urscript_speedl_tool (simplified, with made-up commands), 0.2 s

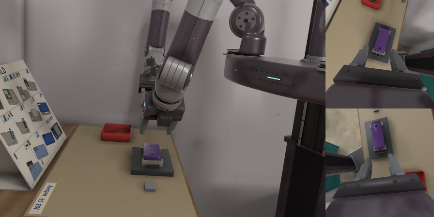R -13 249 1111, 4 81 -59, -100 0 -7, 48. L 2 248 906, -14 74 66, 98 1 21, 63. Base. Camera 391, 2 21 98, 100 -8 0

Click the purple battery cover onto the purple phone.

right: speedl(in_tool([0.000, 0.000, 0.000, 0.00, 0.00, 0.00]), a=5)
right: rq_move(126)
left: speedl(in_tool([-0.012, -0.007, -0.031, 0.05, 0.00, -0.04]), a=5)
left: rq_move(85)
set_base([0.000, 0.000, 0.00])
